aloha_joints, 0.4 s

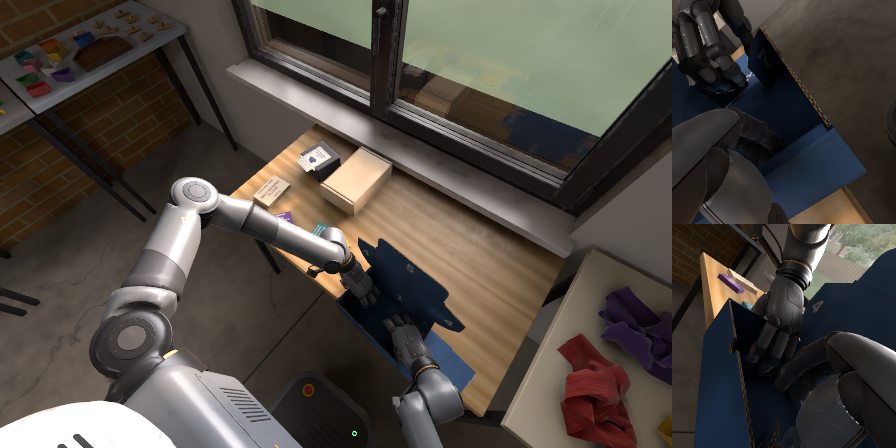R joints 1 54 -47 125 35 -23 0, 426 -63 794, 21 31 -93, 53 76 37, 53, tips 16 12 123, 27 81 125, 6 82 124, -16 81 121. L joints 69 57 -100 105 107 -30 -52, 465 98 751, 1 5 -100, 8 100 5, 66, tips 17 -6 123, 27 -88 125, 6 -88 124, -16 -88 121. Torso joints 651. Base. Camera 235 -92 1672, 37 37 -85, 62 -78 -7
[1.213, 0.992, -1.741, 1.827, 1.867, -0.515, -0.906, 0.68, 0.017, -0.006, 0.123, 0.027, -0.088, 0.125, 0.006, -0.088, 0.124, -0.016, -0.088, 0.121, 0.011, 0.937, -0.815, 2.178, 0.612, -0.405, -0.002, 0.55, 0.016, 0.012, 0.123, 0.027, 0.081, 0.125, 0.006, 0.082, 0.124, -0.016, 0.081, 0.121, 0.651, 0.000, 0.000, 0.000]

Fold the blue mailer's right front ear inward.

[1.219, 0.953, -1.774, 1.794, 1.833, -0.515, -0.865, 0.77, 0.017, -0.006, 0.123, 0.027, -0.092, 0.125, 0.006, -0.100, 0.126, -0.016, -0.088, 0.121, -0.029, 0.819, -0.831, 2.175, 0.489, -0.472, 0.020, 0.52, 0.017, 0.014, 0.123, 0.027, 0.080, 0.125, 0.006, 0.082, 0.124, -0.016, 0.081, 0.121, 0.650, 0.000, 0.000, 0.000]
